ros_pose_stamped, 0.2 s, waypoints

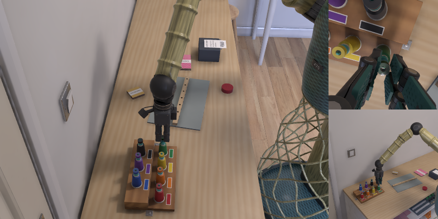R 781 -34 114, 0 0 -100, -36 -93 0, 16. Base. Camera 1066 863 1080, -23 -71 -67, -95 31 0
pose: {position: {x: 0.7810, y: -0.0338, z: 0.1138}, orientation: {x: 0.983, y: -0.183, z: 0.002, w: 0.001}}
gripper: {position: 0.0165}
base: {forward: 0.0000, left: 0.0000, turn_left: 0.000}

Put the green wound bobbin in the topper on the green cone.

pose: {position: {x: 0.7814, y: -0.0329, z: 0.1047}, orientation: {x: 0.983, y: -0.183, z: 0.003, w: 0.001}}
gripper: {position: 0.0128}
